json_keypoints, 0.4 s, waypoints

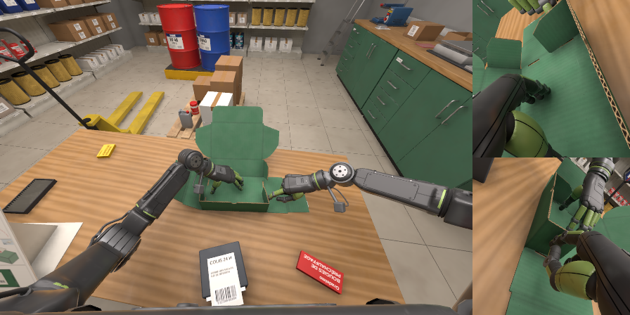R 402 -189 835, 3 20 -98, 18 96 20, 0, tips 33 78 95, 29 108 122, 6 40 64, -10 38 59, -22 37 55. L 460 31 816, 0 -2 -100, -16 99 -2, 96, tips 15 12 123, 21 -106 124, 5 -106 125, -13 -107 122, -28 -104 102. Base. Head -1 48. Camera 101 -3 1413, 67 -1 -74, -2 -100 0
{"right": {"points": [398.4, -213.0, 952.6, 399.8, -198.3, 833.1, 403.3, -179.0, 837.2], "thumb": [33.0, 77.9, 94.6], "index": [28.7, 108.0, 121.8], "middle": [5.6, 40.4, 63.6], "ring": [-10.0, 37.5, 58.5], "little": [-22.1, 37.1, 55.0]}, "left": {"points": [459.6, 32.8, 936.0, 450.7, 88.2, 815.1, 469.1, -26.3, 816.9], "thumb": [14.6, 12.4, 122.9], "index": [20.8, -106.0, 124.1], "middle": [4.5, -106.4, 125.2], "ring": [-12.8, -107.2, 121.8], "little": [-28.4, -104.1, 102.4]}, "base": [0.0, 0.0, 0.000], "head": [-0.017, 0.837]}

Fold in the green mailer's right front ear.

{"right": {"points": [378.1, -154.1, 929.8, 378.7, -146.0, 809.7, 382.2, -126.5, 812.7], "index": [28.7, 112.0, 120.8], "middle": [5.7, 40.4, 63.6], "ring": [-10.1, 37.4, 58.4], "little": [-21.9, 37.1, 54.9]}, "left": {"points": [459.7, 31.8, 932.6, 449.8, 88.6, 812.4, 468.2, -25.9, 812.7], "thumb": [14.9, 11.5, 122.8], "index": [21.1, -105.3, 124.8], "middle": [4.8, -109.0, 125.3], "ring": [-13.0, -107.3, 121.3], "little": [-28.3, -104.3, 102.4]}, "base": [0.3, -0.2, 0.001]}
